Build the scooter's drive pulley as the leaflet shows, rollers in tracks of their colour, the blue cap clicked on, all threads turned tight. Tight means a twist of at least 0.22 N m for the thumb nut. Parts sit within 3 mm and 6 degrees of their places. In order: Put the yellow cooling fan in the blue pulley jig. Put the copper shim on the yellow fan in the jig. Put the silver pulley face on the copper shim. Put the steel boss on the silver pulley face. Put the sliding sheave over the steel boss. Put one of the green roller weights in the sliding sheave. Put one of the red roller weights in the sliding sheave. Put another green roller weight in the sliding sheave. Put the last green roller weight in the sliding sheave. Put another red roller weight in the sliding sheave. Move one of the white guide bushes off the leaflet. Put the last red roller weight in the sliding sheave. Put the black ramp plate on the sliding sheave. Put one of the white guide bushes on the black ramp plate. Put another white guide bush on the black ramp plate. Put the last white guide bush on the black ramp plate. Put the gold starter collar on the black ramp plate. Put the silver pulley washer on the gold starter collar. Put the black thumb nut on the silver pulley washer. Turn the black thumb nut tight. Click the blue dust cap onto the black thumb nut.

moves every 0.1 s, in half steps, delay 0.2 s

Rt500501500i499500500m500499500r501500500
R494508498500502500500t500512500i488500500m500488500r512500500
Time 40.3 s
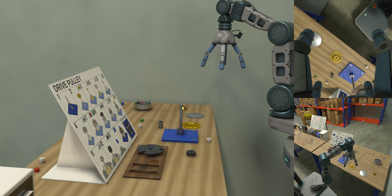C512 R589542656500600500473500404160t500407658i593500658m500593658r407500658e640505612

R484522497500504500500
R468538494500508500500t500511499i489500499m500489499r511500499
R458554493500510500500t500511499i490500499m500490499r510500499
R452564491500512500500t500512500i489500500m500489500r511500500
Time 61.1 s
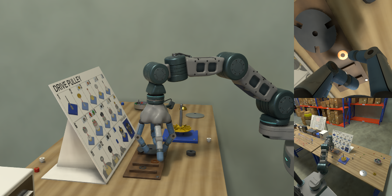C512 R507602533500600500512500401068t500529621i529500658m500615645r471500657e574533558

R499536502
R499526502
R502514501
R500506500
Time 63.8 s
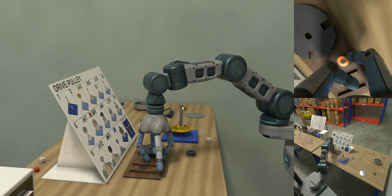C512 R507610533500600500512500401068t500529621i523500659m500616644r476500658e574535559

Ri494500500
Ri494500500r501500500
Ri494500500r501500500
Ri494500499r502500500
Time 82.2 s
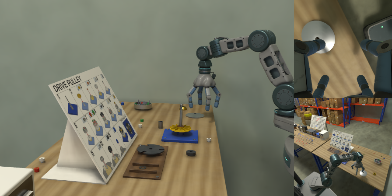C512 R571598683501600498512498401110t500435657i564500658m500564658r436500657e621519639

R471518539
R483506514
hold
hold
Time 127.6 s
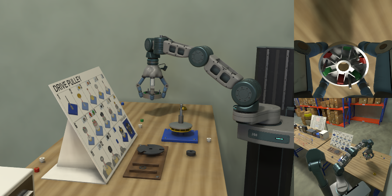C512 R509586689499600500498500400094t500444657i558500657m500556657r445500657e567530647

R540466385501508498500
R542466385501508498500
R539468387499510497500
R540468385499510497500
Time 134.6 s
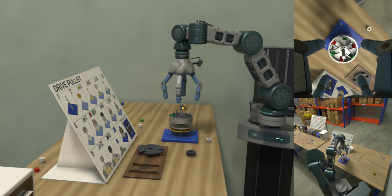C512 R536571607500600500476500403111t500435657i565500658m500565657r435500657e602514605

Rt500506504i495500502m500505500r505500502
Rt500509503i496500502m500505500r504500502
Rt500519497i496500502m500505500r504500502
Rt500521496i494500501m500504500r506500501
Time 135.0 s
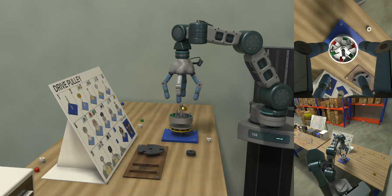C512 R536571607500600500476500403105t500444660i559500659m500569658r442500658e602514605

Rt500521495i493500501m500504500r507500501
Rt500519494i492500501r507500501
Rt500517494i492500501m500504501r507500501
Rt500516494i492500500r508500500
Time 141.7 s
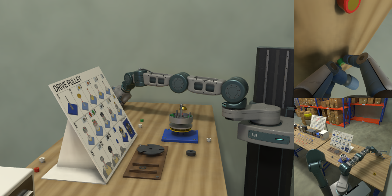C512 R454612746458568560462427556053t500529621i514500659m500600654r482500658e542567671

R502500501
R502498501r503500499
R500490500
R500482500
R500466500
R500454500
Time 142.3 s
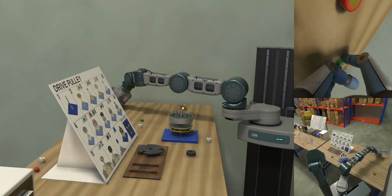C512 R454611746459568560461427556053t500529621i514500659m500600654r482500659e542566671

R498462499
R500482500
hold
hold
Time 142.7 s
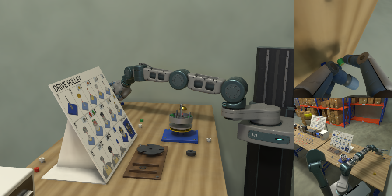C512 R454604746459568560461427556053t500529621i514500659m500600654r482500659e541562671

hold
R515494479492500498500e507500485
R533486456482498497500e523486472
R552476426472498496500e540474458
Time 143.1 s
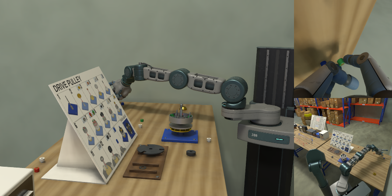C512 R455603745459570559461428558053t500529621i514500659m500600654r482500659e542563670

R570474411466498494500e552474453
R575468402462496494500e566464458
R579472401461498496500e574458464
R579472401461500498500
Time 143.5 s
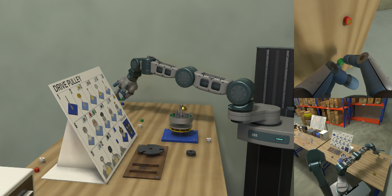C512 R467598726460582541458444571053t500529621i514500659m500600654r482500659e553557661

R577474400461500498500
R577474400461500496500
R579474401461500496500
R578474398461500496500
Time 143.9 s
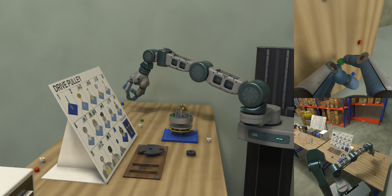C512 R483593705460590519458464583053t500529621i514500659m500600654r482500659e569549655

R578476397462500494500
R576478396464500495500
R576478396464500493500
R578478397465500491500e545442485
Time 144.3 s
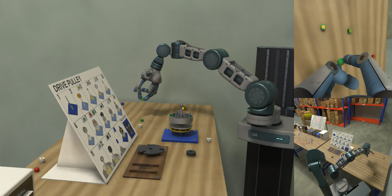C512 R499588683462592497458486590053t500529621i514500659m500600654r482500659e584532651

R576480396466500489500e541454483
R576482396466498487500
R576482396468498488500
R576482396469496486500
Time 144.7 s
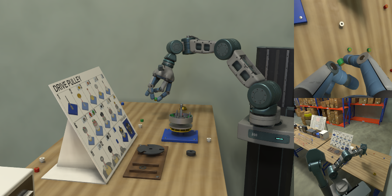C512 R515583661467591476458508590053t500529621i514500659m500600654r482500659e594522646

R577484394470494482500
R574488395471490480500e512458476
R572492397471488478500e503456476
R567494406474486475500e492466485
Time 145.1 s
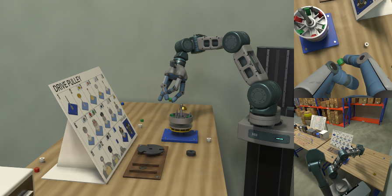C512 R531580639477587457457530585053t500529621i514500659m500600654r482500659e600513639

R559500418475484473500e476484503
R546508433474482469500
R535516448473484466500
R523518465478488470500
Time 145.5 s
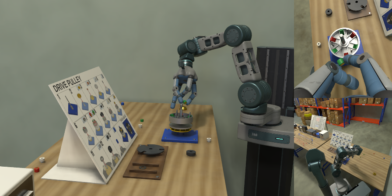C512 R544580621497581441457552574053t500529621i514500659m500600654r482500659e597509638

R517516480483492480500
R510510488491494489500
R504504495
hold
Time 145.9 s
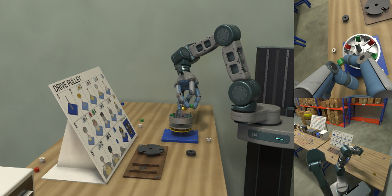C512 R548583615513573433461566564053t500529621i514500659m500600654r482500659e589509645

hold
R493508496e496496505
R488518492498500499500
R490520493
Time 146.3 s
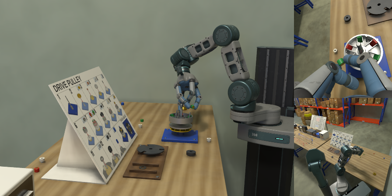C512 R547583615514572433461567564053t500529621i514500659m500600654r482500659e588509645

R495520494
R499516497
R500512500
R500508500
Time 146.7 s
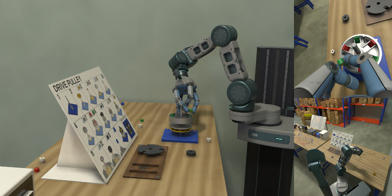C512 R546588614514572432461568563053t500529621i514500659m500600654r482500659e587509646

R500504500
hold
hold
R499498502
hold
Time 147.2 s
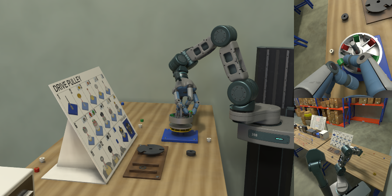C512 R546589614514572432461567563053t500529621i514500659m500600654r482500659e587509646

hold
R499500502
R499502502
hold
hold
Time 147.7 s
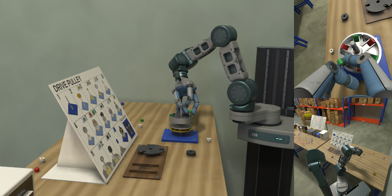C512 R546589614514572432461567563053t500529621i514500659m500600654r482500659e586510646

hold
Ri504500500r496500500
hold
Ri504500500r496500500
Ri504500500r499500499
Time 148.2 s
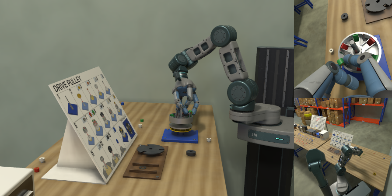C512 R546589614514572432461567563053t500529621i516500659m500600654r480500659e586510646

Rr501500499
Ri502500499
hold
hold
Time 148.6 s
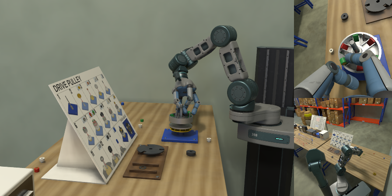C512 R546589614514572432461567563053t500529621i520500658m500600654r479500658e586510646

Rr501500500
hold
hold
R502500494
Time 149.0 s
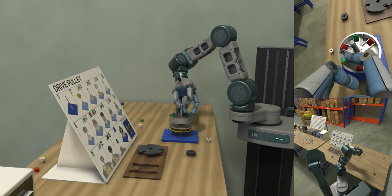C512 R546589614514572432461567563053t500529621i520500658m500600654r480500658e586510646

R504498489
R504496489
R500496494
R496496499
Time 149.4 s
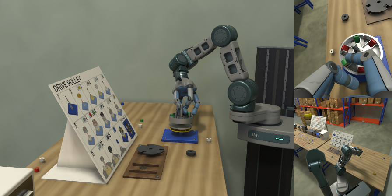C512 R546588612514572432461567563053t500529621i520500658m500600654r480500658e587509645

R494496498
R492494498
R493494496
R494494498
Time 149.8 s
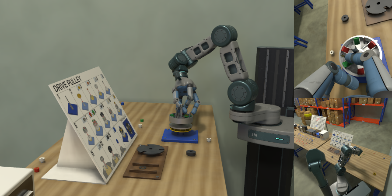C512 R545587612514572432461567563053t500529621i520500658m500600654r480500658e586509645

R498494499
R504484501i502500500
R507474504i503500500e510486509
R503464511i502500500e507484519
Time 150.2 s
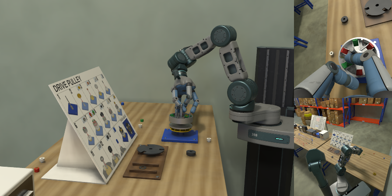C512 R545585612514572432461567563053t500529621i520500657m500600654r480500658e587509645

R497460518i500500501e505486537
R493464515i499500500e505490545
R498472512e509492547
R501482504e507496531
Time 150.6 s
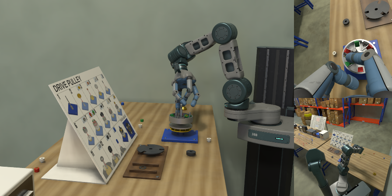C512 R545578614514572433461567564053t500529621i521500658m500600654r480500658e588506651

hold
hold
hold
hold
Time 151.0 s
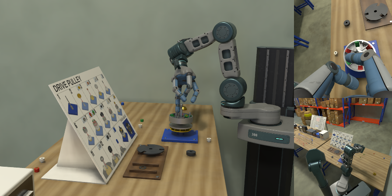C512 R545576615514572432461567563053t500529621i520500657m500600654r480500658e589505655

R478496510502500515500e510496507
R452494521503500530500e519494514
R420490534507500546500e519496514
R396492539510498555500e512498508
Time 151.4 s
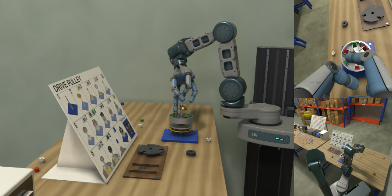C512 R540575617507574433455562564053t500529621i520500657m500600654r480500658e591505657

R383494539515494559500
R379500538518490558500
R378504535521486555500
R379510533523486553500
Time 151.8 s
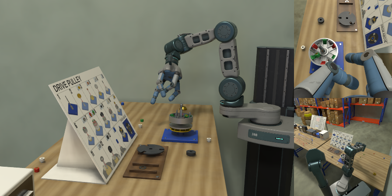C512 R516574625480577440432534565053t500529621i520500657m500600654r480500658e590505658

R379516532526484550500
R378520527529482549500
R377528525534480546500
R378534521538480545500
